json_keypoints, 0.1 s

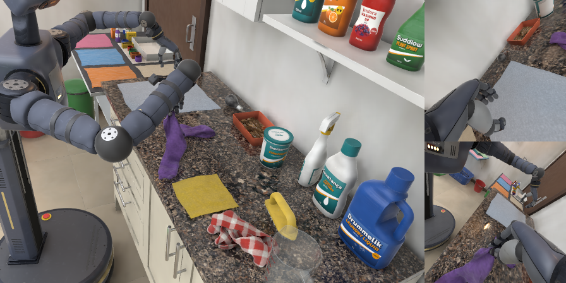R 501 -101 903, 0 0 -100, -28 96 0, 0, tips 13 43 124, 22 52 126, 1 49 126, -13 47 122, -28 49 110. L 517 397 867, 0 0 -100, -100 8 0, 45, tips 15 -17 124, 21 -76 125, 4 -77 125, -13 -77 122, -28 -78 109. Base. Camera 434 -1147 1509, 18 81 -56, 98 -13 12
{"right": {"points": [500.6, -101.2, 1023.0, 503.9, -110.4, 902.9, 498.2, -91.2, 903.0], "thumb": [13.5, 43.1, 124.0], "index": [21.9, 51.6, 126.1], "middle": [1.5, 49.4, 126.5], "ring": [-12.7, 46.8, 122.0], "little": [-27.9, 48.9, 109.6]}, "left": {"points": [517.5, 396.4, 986.5, 485.1, 399.3, 866.6, 549.5, 394.2, 866.5], "thumb": [15.3, -16.9, 124.1], "index": [20.8, -76.4, 125.1], "middle": [4.0, -76.7, 125.1], "ring": [-12.6, -76.7, 121.7], "little": [-28.0, -78.3, 109.2]}, "base": [0.0, 0.0, 0.000]}

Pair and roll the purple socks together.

{"right": {"points": [497.8, -82.4, 1000.8, 501.3, -91.4, 880.8, 495.6, -72.2, 880.9], "thumb": [19.8, 77.2, 105.2], "index": [18.8, 29.9, 116.0], "middle": [5.0, 37.6, 120.1], "little": [-27.8, 49.7, 109.5]}, "left": {"points": [517.5, 396.3, 986.5, 485.1, 399.2, 866.6, 549.4, 394.1, 866.5], "thumb": [15.3, -17.1, 124.0], "index": [21.0, -76.9, 124.9], "middle": [4.0, -76.8, 125.1], "ring": [-12.5, -76.8, 121.4], "little": [-28.4, -77.5, 109.5]}, "base": [0.1, 0.0, 0.000]}
